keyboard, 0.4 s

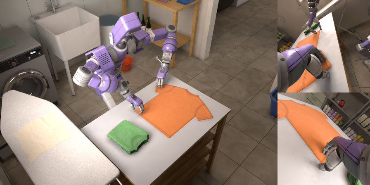R -54 1266 1228, 0 100 -1, 91 0 -42, 40, tips 15 19 124, 21 75 125, 4 74 125, -12 75 122. L 123 1266 1505, 0 100 0, 42 0 91, 39, tips 15 -19 124, 21 -74 125, 4 -74 125, -12 -75 122. Base. Camera 2102, -2 67 74, 100 3 0

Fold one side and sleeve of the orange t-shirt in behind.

R> f1 s1 x7 thumb 0 5 0 index 0 -4 0 middle 0 -3 0 ring 0 -4 0 L> f1 s1 x5 thumb 0 -4 0 index 0 5 0 middle 0 2 1 ring 0 4 0
